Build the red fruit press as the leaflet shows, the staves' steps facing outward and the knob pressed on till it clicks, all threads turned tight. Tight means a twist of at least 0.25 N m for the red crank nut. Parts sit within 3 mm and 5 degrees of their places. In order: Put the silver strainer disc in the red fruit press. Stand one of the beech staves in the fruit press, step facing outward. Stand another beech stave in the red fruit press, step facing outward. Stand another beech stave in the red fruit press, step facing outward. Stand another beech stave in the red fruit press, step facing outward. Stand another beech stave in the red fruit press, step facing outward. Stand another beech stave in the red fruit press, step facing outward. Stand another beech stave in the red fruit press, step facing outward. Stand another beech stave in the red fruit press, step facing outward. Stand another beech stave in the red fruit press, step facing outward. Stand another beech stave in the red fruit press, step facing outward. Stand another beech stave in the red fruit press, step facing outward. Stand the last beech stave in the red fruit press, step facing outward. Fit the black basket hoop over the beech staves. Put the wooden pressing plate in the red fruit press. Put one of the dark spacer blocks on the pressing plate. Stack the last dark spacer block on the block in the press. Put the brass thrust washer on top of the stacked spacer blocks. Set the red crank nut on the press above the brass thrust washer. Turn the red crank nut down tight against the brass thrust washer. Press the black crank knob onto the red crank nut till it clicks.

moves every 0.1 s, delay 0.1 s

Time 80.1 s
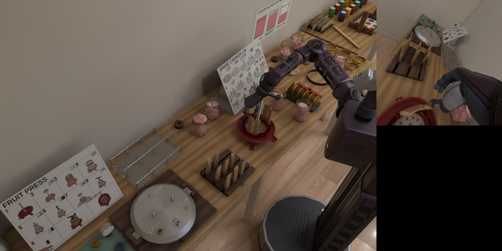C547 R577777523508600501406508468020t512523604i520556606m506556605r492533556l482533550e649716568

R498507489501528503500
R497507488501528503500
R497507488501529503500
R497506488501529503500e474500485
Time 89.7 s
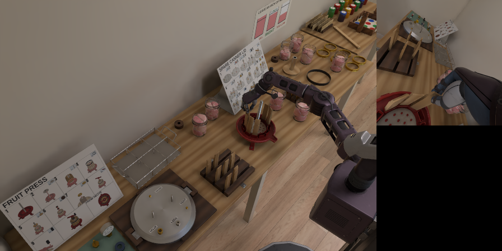C547 R574780534500600500403500475003t512529605i520543606m506546606r492534552l482534546e642733495

hold
R497503500500502500500
R494505500500504500500
R494504499
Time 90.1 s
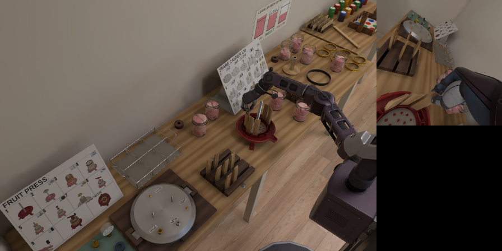C547 R574781534500600500403500476003t512529605i520543606m506546606r492534552l482534546e641733495

hold
Rt503507498i499497499m499496498
R501499499
hold
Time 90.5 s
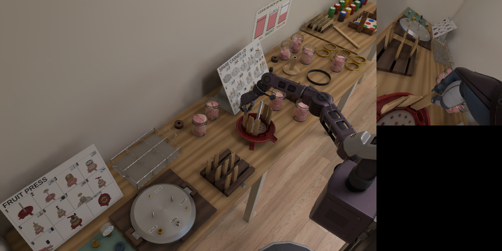C547 R572782534500600500402500479003t512529605i520544606m506546606r492534552l482534546e640733494

hold
R500499497500502500500
R501500497500503500500
R502501497
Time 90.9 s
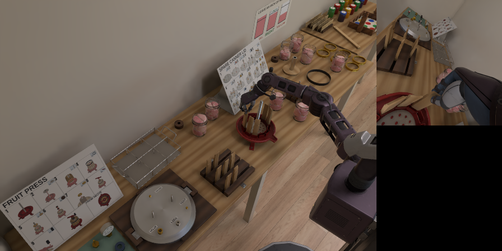C547 R572782534500600500402500480003t513528605i520544606m505545605r492534552l482534546e641733494

R501503498
R500505499
R500506499
R501507499500500501500
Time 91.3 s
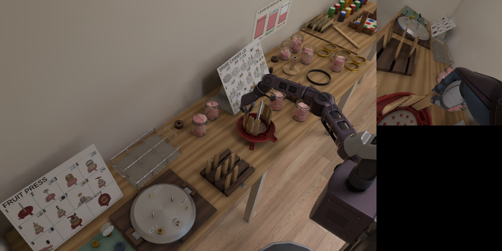C547 R573784534500600500402500481003t513528605i520544606m505545605r492534552l482534546e642734495

R503509500499500502500
R504510501498500502500
R503509501499500502500
Rt501508498m500498499
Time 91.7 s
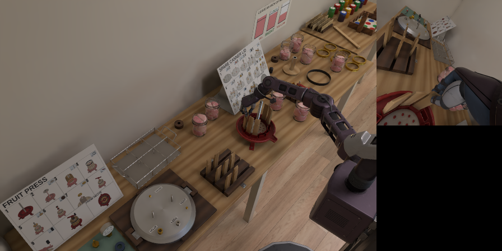C547 R573787534499600499402498481003t513528605i520544606m505545605r492534552l482534546e642737495

R501501498500500501500
hold
R500500499
hold
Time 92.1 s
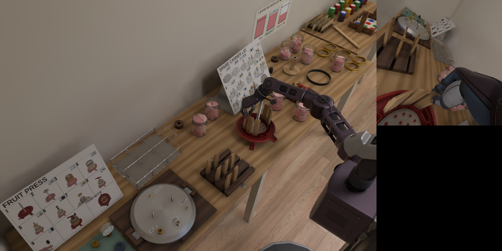C547 R574789535497600498402496481003t512529605i520543606m505545605r492534552l482534546e643738495

hold
Rt501504499i500498499m500499499
Rt499500500i500501500m500499500
Rt500498500i500502501m500502500
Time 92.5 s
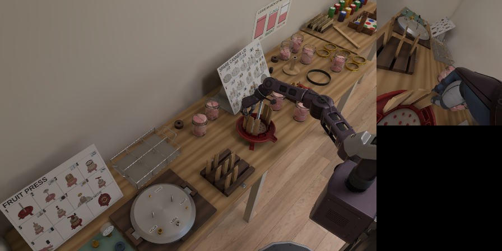C547 R574789535497600498402496481004t512528605i520543606m505546605r492534552l482534546e642738495

Rt500496500i500505501m500505500
Rt501492499i499514500m500510500r500500501l500500501
Rt501494499i499514499r500500502
Rt500499500i500508499l500500501
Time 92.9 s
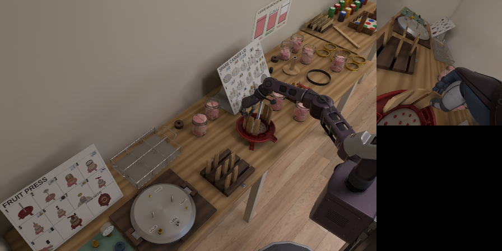C547 R574789535497600498402496481013t512524605i520548607m505551605r492534552l482534547e642738495

Rt500502500r500500502l500500501
Rr500500502l501499502
Ri500499500
R500486497l500500501
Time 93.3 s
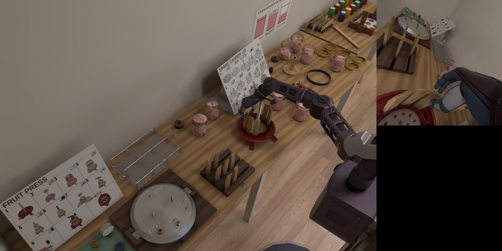C547 R574789535497600498402496481021t513523605i520557606m505556605r492534555l482533549e642738495

R499463496500501500500l500500501
R495458486500507499500e515473502
R489476470500515499500e527473501
R485497457500521499500
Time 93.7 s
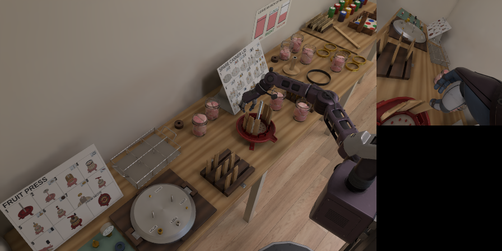C547 R572777532498600498401497488020t513523605i520556606m505556605r492534555l482533550e645732495

R482508450500524499500
R480512449500525499500
R480513448500525499500
R481513449499524499500e484489497
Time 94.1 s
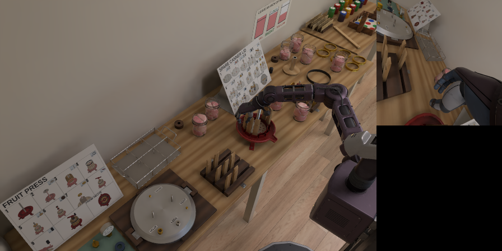C547 R565781513499600500402499521020t513523605i520556606m505556605r492534555l482533550e652722495

R481514448499525500500e478505499
R480514448500527500500
R478514448501528500500
R477514446500528500500
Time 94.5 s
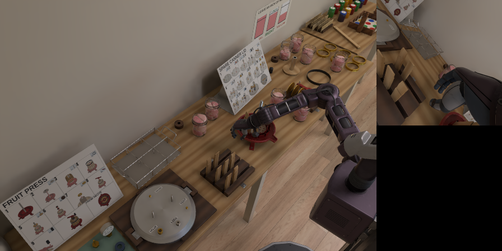C547 R557786492500600500416500554020t513523605i520556606m505556605r492534555l482533550e643721494

R484510460500520500500
R493504482500510500500
R500500496
hold
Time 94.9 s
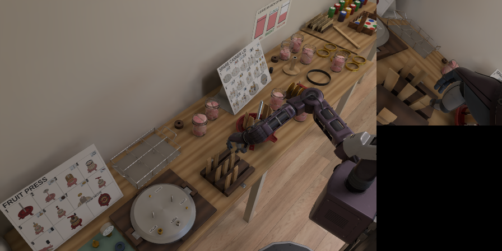C547 R551790479500600500431500572020t513523605i520556606m505556605r492534555l482533550e627724490

hold
R500511498
R500522498e496511500
R501525499e496513500
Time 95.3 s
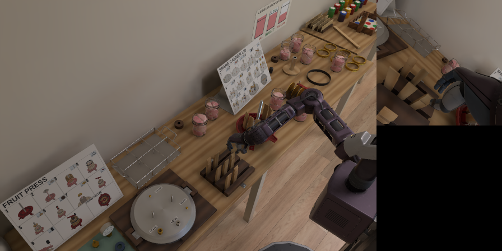C547 R552793479500600500431500572020t513523605i520556606m505556605r492534555l482533550e626725490

R500521500e497512500
R500512499e499506500
Re500501500
hold
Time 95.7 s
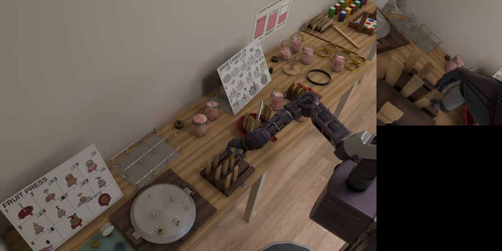C547 R552800479500600500430500572020t513523605i520556606m505556605r492534555l482533550e625729490

hold
hold
R500500499t500505500i500494500m500495500
hold
Rt500505500i500494500m500495500
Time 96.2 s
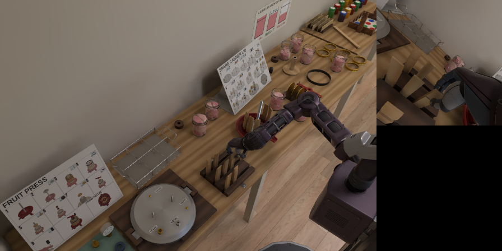C547 R552800479500600500430500572015t513525605i520553606m505553605r492534555l482533550e625729490

Rt500505500i500494500m500495500
Rt500505500i500494500m500495500
Rt500505500i500493500m500494500
Rt500500499i500498499m500494499
